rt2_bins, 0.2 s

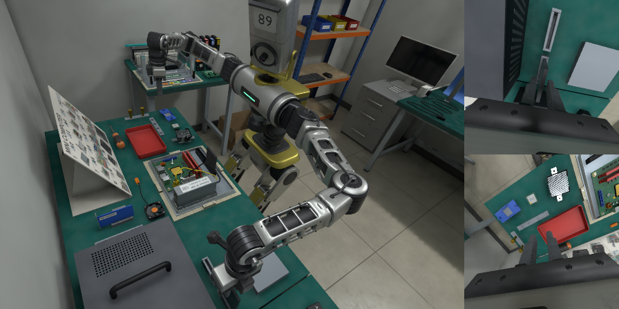R 339 -330 219, 0 0 -100, 26 97 0, 20. L 457 484 99, 0 0 -100, -100 -1 0, 21. Base. Camera 677 675 777, -47 -60 -64, -84 52 13

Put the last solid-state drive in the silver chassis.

0 128 128 128 128 128 128 208 128 128 128 128 128 128 255 128 128 128
